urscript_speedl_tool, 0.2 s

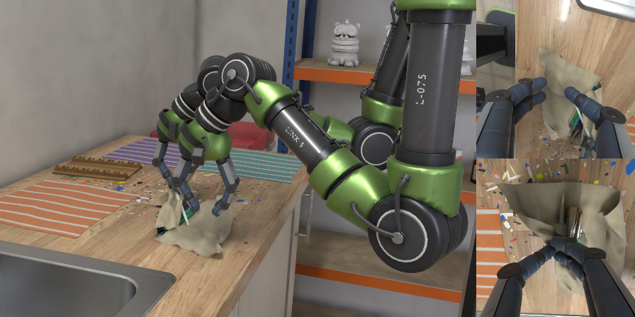R -112 358 1089, -3 100 1, 98 3 -20, 0, tips 0 -8 145, 12 2 146, -12 4 147. L -39 336 906, 5 100 7, -98 3 18, 24, tips 0 21 145, 12 -20 146, -12 -20 146. Base. Camera 1330, 1 27 96, 100 -5 0

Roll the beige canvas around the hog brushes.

speedl(in_tool([0.000, 0.000, 0.000, 0.00, 0.00, 0.00]), a=5) # right
rq_move(255) # right
set_thumb([0.000, 0.000, 0.000]) # right
set_index([0.000, 0.000, 0.000]) # right
set_middle([0.000, 0.000, 0.000]) # right
speedl(in_tool([-0.033, 0.038, -0.004, 0.00, -0.03, -0.03]), a=5) # left
rq_move(206) # left
set_thumb([0.000, 0.000, 0.000]) # left
set_index([0.000, 0.000, 0.000]) # left
set_middle([0.000, 0.000, 0.000]) # left
set_base([0.000, 0.000, 0.00])
